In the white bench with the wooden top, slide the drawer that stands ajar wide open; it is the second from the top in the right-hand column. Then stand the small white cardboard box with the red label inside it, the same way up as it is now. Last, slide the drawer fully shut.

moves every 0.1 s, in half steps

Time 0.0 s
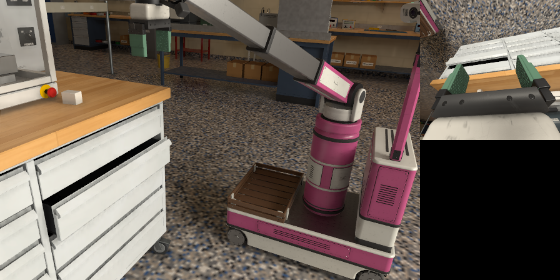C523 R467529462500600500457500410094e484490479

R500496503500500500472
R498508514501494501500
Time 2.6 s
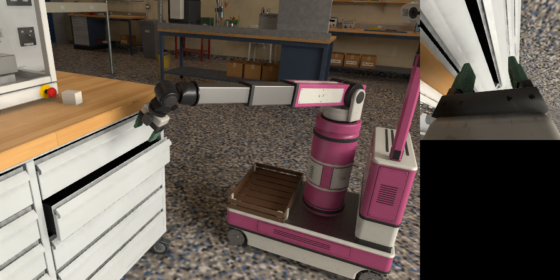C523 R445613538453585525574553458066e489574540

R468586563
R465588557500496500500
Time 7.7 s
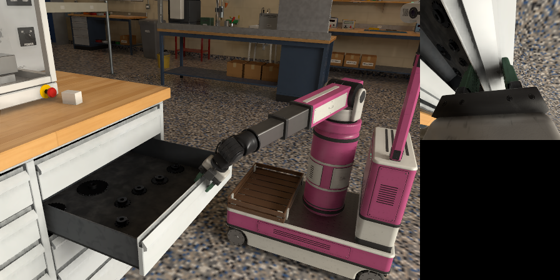C523 R500657521451584524576554464045e544613527

R586496459
R568496467
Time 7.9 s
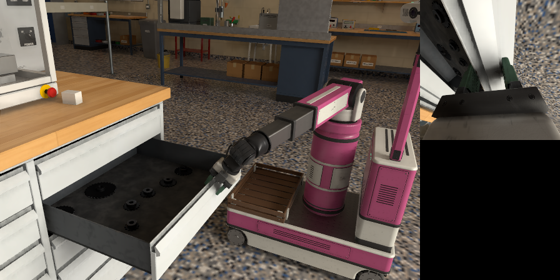C523 R511657515451584524576554464045e552613523

R548496476
R529496486
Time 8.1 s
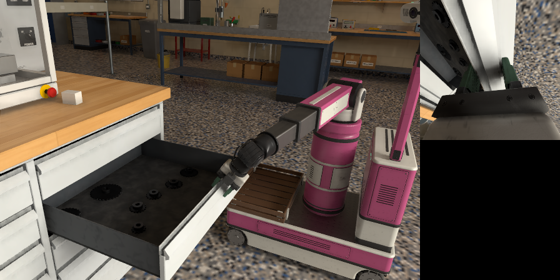C523 R517657513451584524576554464045e557613521

R512496495
hold
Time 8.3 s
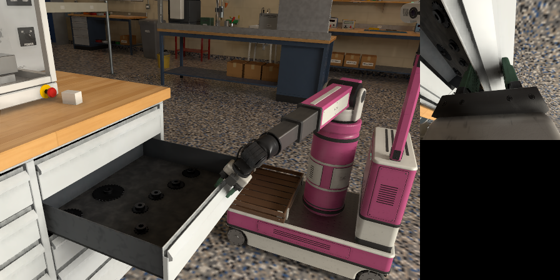C523 R518657512451584524576554464045e558613520

hold
R500496500499500501519
hold
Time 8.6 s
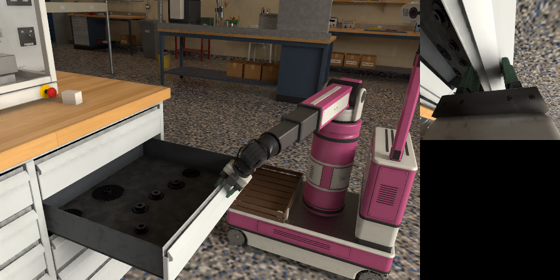C523 R518657512451584524576554464045e558613520

hold
hold
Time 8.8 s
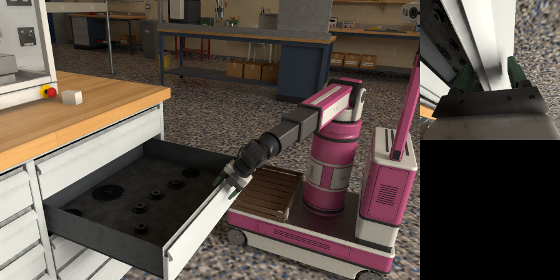C523 R519657512451584523576555464064e558613520

R500498503
hold
hold
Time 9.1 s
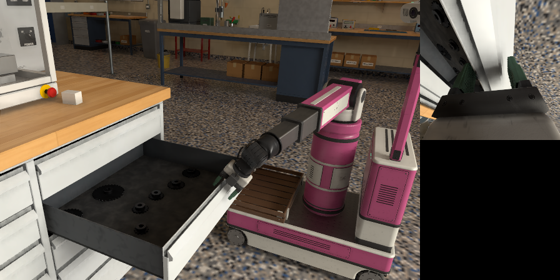C523 R519657512451584523576555464064e559613521

hold
hold
hold
R499496501
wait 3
R503474500500500500516
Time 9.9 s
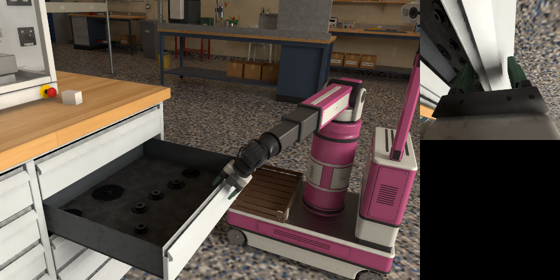C523 R518657512451584523576555464064e558613521

R506448500
R504418498
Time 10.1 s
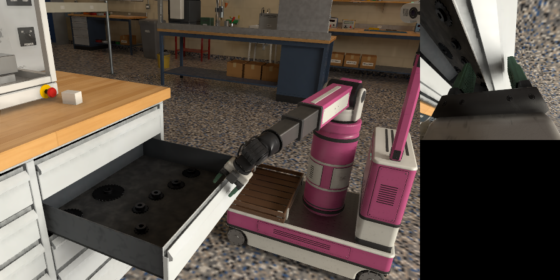C523 R519652511450584523576555464068e559609520

R497404500499502499500
R472400510496510499500
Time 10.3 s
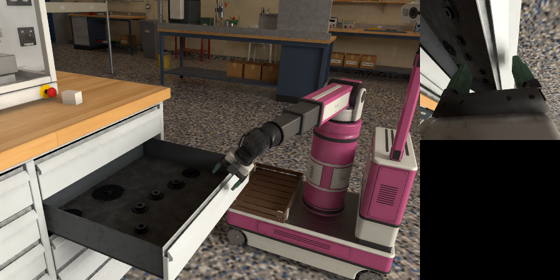C523 R519643511451584523576554464080e559601520

R446410521493518496500
R425422529491524495500
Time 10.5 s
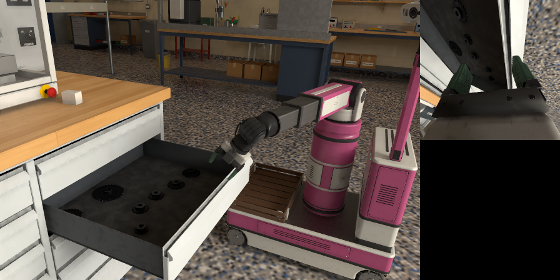C523 R514633513453585524574553458080e553593521

R415432531490526496500
R411434533490526496500
